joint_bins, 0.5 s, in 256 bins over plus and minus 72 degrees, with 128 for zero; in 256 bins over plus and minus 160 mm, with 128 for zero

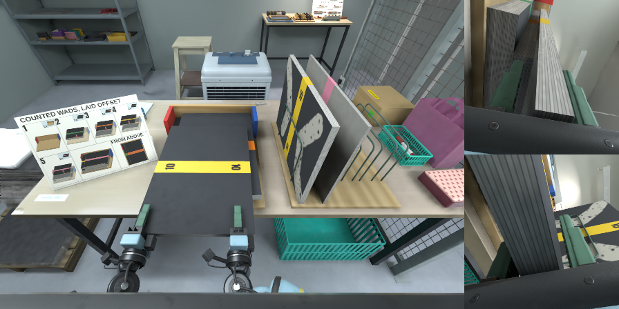R joints 24 12 -71 88 -77 -68 -170, 427 -16 94, 100 1 0, 0 -1 100, 40. L joints 4 41 -43 104 -84 -46 27, 429 266 97, 100 -1 0, 0 0 100, 40. Torso joints 507. Base. Head 0 45. Camera 109 0 675, 71 0 -70, 0 -100 0

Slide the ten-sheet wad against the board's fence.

120 131 124 137 122 122 125 93 119 131 124 137 123 119 127 93 127 128 128 128 128 128
